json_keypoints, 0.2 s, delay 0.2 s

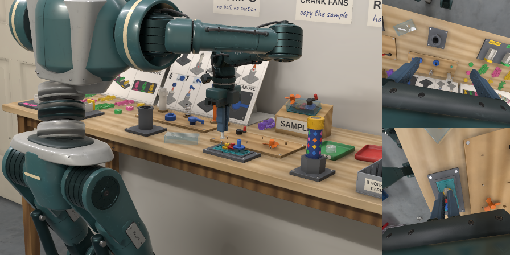R 384 -183 76, 0 -1 -100, 100 0 0, 7. L 410 198 305, 0 0 -100, 0 100 0, 110. Base. Camera -1061 -1267 562, 74 62 -26, 64 -77 1
{"right": {"points": [384.2, -181.9, 196.3, 370.4, -182.7, 76.3, 397.6, -182.7, 76.3]}, "left": {"points": [410.1, 198.1, 425.1, 409.9, 263.0, 305.0, 410.2, 133.0, 305.1]}, "base": [0.0, 0.0, 0.000]}

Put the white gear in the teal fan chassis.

{"right": {"points": [383.7, -180.9, 193.5, 373.2, -181.7, 73.6, 393.2, -181.6, 73.5]}, "left": {"points": [410.1, 198.1, 425.0, 410.0, 263.1, 305.0, 410.2, 133.1, 305.1]}}
